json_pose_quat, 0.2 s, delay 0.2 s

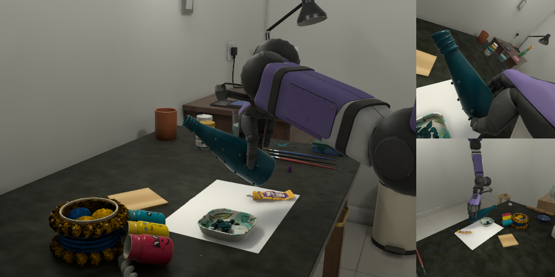R 455 -384 128, 3 -4 -100, 48 -87 5, 61, tips 16 10 123, 22 86 123, 3 85 123, -12 78 119, -28 80 107. Base. Camera 166 440 399, 40 -88 -27, -91 -42 3
{"arm": {"position": [0.455, -0.384, 0.128], "rotation": [0.025, 0.968, 0.250, 0.010], "gripper": 0.061, "thumb": [0.016, 0.010, 0.123], "index": [0.022, 0.086, 0.123], "middle": [0.003, 0.085, 0.123], "ring": [-0.012, 0.078, 0.119], "little": [-0.028, 0.080, 0.107]}, "base": [0.000, 0.000, 0.000]}

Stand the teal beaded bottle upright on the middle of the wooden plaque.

{"arm": {"position": [0.464, -0.377, 0.136], "rotation": [-0.003, 0.963, 0.247, 0.111], "gripper": 0.046, "thumb": [0.015, 0.046, 0.113], "index": [0.021, 0.059, 0.120], "middle": [0.004, 0.073, 0.121], "ring": [-0.012, 0.075, 0.119]}}
